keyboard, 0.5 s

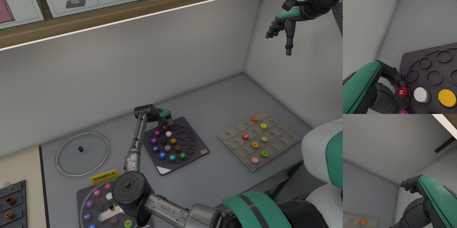R 354 397 689, 0 100 0, -24 0 97, 96, tips 15 -12 123, 21 106 124, 4 106 125, -13 107 122, -28 104 102. L -56 793 653, -1 100 0, -48 0 -88, 19, tips 15 -29 124, 24 -63 125, 7 -62 125, -11 -43 56, -22 -42 51. Base. Camera 821, -2 73 68, 100 3 0

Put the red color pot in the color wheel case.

L> z7 thumb 0 14 3 index 1 -8 1 middle 0 -9 2
